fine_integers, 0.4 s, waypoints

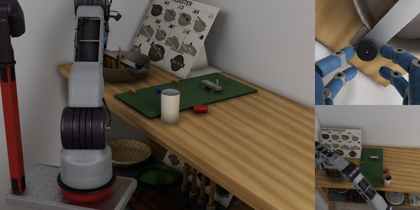R 977 212 88, 1 7 -100, -100 -7 -1, 37, tips 18 -27 146, 18 27 147, -18 26 147, -18 -26 146. Camera -901 -531 656, 89 23 -38, 26 -97 2
97708,21211,8831,-22540,21048,605,3721,1846,-2664,14637,1842,2658,14654,-1842,2628,14658,-1842,-2597,14621

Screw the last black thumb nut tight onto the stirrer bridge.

97732,21246,8864,-22511,21071,630,2875,1846,-2264,14637,1842,2158,14654,-1842,2128,14658,-1842,-2197,14621
